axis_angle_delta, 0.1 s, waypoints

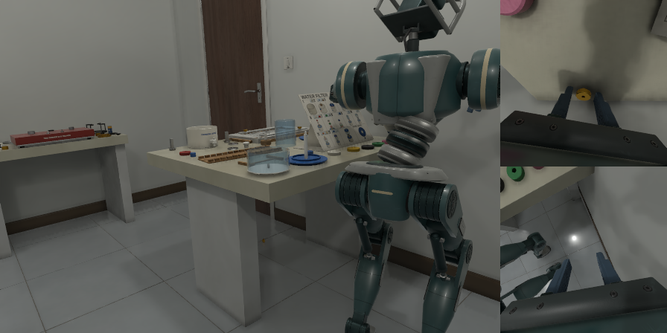R 476 -124 913, 10 28 -96, 93 -37 0, 48. L 663 258 757, 37 -22 -90, 51 86 0, 40. Base. Camera -1246 -376 1055, 73 64 -22, 65 -76 -6

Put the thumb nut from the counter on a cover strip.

right position: 0.0 0.1 0.0; rotation: -0.44 -0.15 0.88 0.4
left position: 0.0 0.0 0.1; gripper: 0.0
base: 0.0 0.0 0.0
